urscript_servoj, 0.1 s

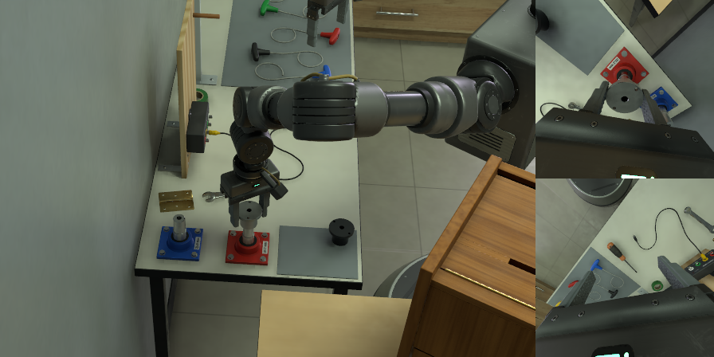R joints 132 -17 -120 76 -55 49 -172, 493 92 284, 0 0 -100, 0 100 0, 110. L joints -31 118 4 116 -54 9 103, 377 529 104, 0 0 -100, 43 90 0, 55. Torso joints 614. Camera -376 1568 1425, 41 -60 -69, -80 -59 4
servoj([2.3099, -0.3022, -2.0953, 1.3260, -0.9680, 0.8572, -3.0058]) # right
rq_move(0) # right
servoj([-0.5325, 2.0618, 0.0767, 2.0287, -0.9386, 0.1653, 1.7981]) # left
rq_move(128) # left
set_torso([0.614])

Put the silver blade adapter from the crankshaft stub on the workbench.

servoj([2.3097, -0.3016, -2.0950, 1.3270, -0.9678, 0.8562, -3.0055]) # right
servoj([-0.4732, 2.0764, 0.0670, 2.0367, -0.9709, 0.2017, 1.8012]) # left
rq_move(151) # left
